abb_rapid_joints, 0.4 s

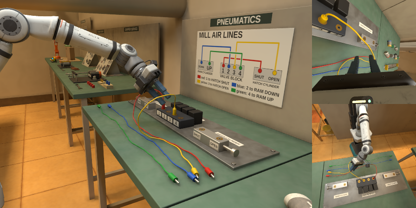R joints 18 29 82 -53 49 4, 673 -336 150, 24 -71 -66, 3 -67 74, 29. Torso joints 343. Camera 101 -917 362, 65 71 -27, 74 -67 1
MoveAbsJ [17.6,29.1,81.8,-53.1,49.4,3.7], vmax, fine, tool0;
g_MoveTo 28.5;
Set_torso [342.9];

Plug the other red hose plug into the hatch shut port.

MoveAbsJ [22.1,33.4,74.9,-49.8,54.3,-19.6], vmax, fine, tool0;
